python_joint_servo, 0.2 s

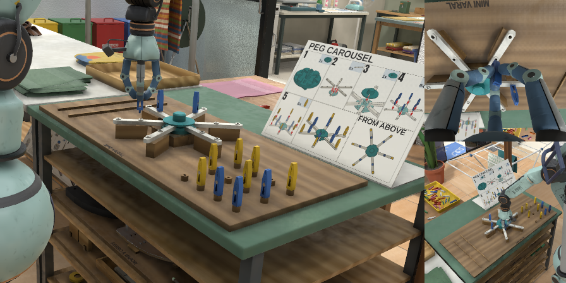R joints -25 20 110 -5 42 -29, 406 189 968, 1 0 -100, 55 84 1, 10, tips 0 -10 145, 13 7 146, -13 7 146. Torso joints 285. Base. Camera -295 -907 1302, 62 71 -32, 77 -63 8
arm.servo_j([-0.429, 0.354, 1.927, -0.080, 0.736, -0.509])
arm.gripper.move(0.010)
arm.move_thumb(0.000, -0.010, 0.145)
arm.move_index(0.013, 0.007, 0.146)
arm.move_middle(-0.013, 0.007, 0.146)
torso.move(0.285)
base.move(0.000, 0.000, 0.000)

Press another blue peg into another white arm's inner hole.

arm.servo_j([-0.413, 0.350, 1.955, -0.042, 0.683, -0.564])
arm.gripper.move(0.000)
arm.move_thumb(0.000, -0.004, 0.142)
arm.move_index(-0.001, 0.003, 0.139)
arm.move_middle(-0.001, 0.001, 0.140)
